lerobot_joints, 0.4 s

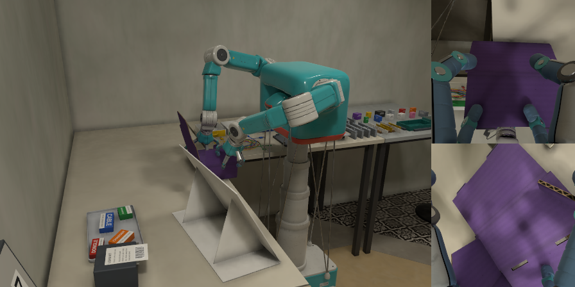R joints 115 14 -143 98 -66 48 170, 410 -211 868, 2 -48 -88, 2 88 -48, 126, tips 0 -86 115, 87 0 114, 0 81 117, -95 0 110. L joints 80 61 -95 117 98 -33 -70, 390 114 935, 2 -58 -82, 69 60 -41, 80, tips 0 46 123, 46 0 123, 0 -47 123, -46 0 123. Torso joints 485. Base. Camera 887 1508 1538, -28 -90 -34, -95 31 -1
{"right_j1.pos": 114.5, "right_j2.pos": 13.5, "right_j3.pos": -143.4, "right_j4.pos": 98.1, "right_j5.pos": -66.3, "right_j6.pos": 48.1, "right_j7.pos": 169.9, "right_grip.pos": 100, "right_thumb_x.pos": 0.0, "right_thumb_y.pos": -85.9, "right_thumb_z.pos": 114.5, "right_index_x.pos": 87.3, "right_index_y.pos": 0.0, "right_index_z.pos": 113.7, "right_middle_x.pos": 0.0, "right_middle_y.pos": 81.2, "right_middle_z.pos": 117.3, "right_ring_x.pos": -94.8, "right_ring_y.pos": 0.0, "right_ring_z.pos": 109.7, "left_j1.pos": 79.7, "left_j2.pos": 61.4, "left_j3.pos": -94.8, "left_j4.pos": 117.4, "left_j5.pos": 97.7, "left_j6.pos": -32.7, "left_j7.pos": -70.4, "left_grip.pos": 63, "left_thumb_x.pos": 0.0, "left_thumb_y.pos": 46.4, "left_thumb_z.pos": 123.2, "left_index_x.pos": 46.1, "left_index_y.pos": 0.0, "left_index_z.pos": 123.2, "left_middle_x.pos": 0.0, "left_middle_y.pos": -46.6, "left_middle_z.pos": 123.3, "left_ring_x.pos": -46.2, "left_ring_y.pos": 0.0, "left_ring_z.pos": 123.2, "t1.pos": 485.4, "forward.pos": 0.0, "left.pos": 0.0, "turn_left.pos": 0.0}

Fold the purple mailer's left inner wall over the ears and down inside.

{"right_j1.pos": 113.3, "right_j2.pos": 12.8, "right_j3.pos": -143.3, "right_j4.pos": 96.6, "right_j5.pos": -65.3, "right_j6.pos": 49.7, "right_j7.pos": 168.6, "right_grip.pos": 100, "right_thumb_x.pos": 0.0, "right_thumb_y.pos": -85.9, "right_thumb_z.pos": 114.6, "right_index_x.pos": 85.2, "right_index_y.pos": 0.0, "right_index_z.pos": 115.1, "right_middle_x.pos": 0.0, "right_middle_y.pos": 86.8, "right_middle_z.pos": 114.1, "right_ring_x.pos": -86.8, "right_ring_y.pos": 0.0, "right_ring_z.pos": 116.0, "left_j1.pos": 86.9, "left_j2.pos": 49.3, "left_j3.pos": -96.8, "left_j4.pos": 112.9, "left_j5.pos": 93.3, "left_j6.pos": -39.0, "left_j7.pos": -59.1, "left_grip.pos": 64, "left_thumb_x.pos": 0.0, "left_thumb_y.pos": 46.6, "left_thumb_z.pos": 123.2, "left_index_x.pos": 46.3, "left_index_y.pos": 0.0, "left_index_z.pos": 123.3, "left_middle_x.pos": 0.0, "left_middle_y.pos": -48.5, "left_middle_z.pos": 123.3, "left_ring_x.pos": -45.8, "left_ring_y.pos": 0.0, "left_ring_z.pos": 123.2, "t1.pos": 482.5, "forward.pos": -0.1, "left.pos": 0.0, "turn_left.pos": 0.0}
